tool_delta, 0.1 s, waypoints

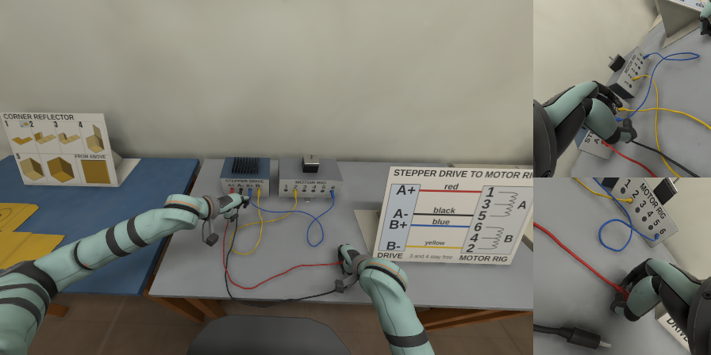R 232 601 214, 0 100 0, 3 0 100, 1, tips 14 28 90, 15 47 91, 5 37 58. L -81 486 330, 21 95 21, -65 30 -70, 14, tips 14 -21 90, 14 -58 92, 5 -36 62. Base. Camera 599, 0 71 70, 100 0 0

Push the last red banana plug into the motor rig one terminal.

R500500460504499489499t501509497i501492497m500500497 L501501500500500501499t500500500i500501500m500500500 B501499500
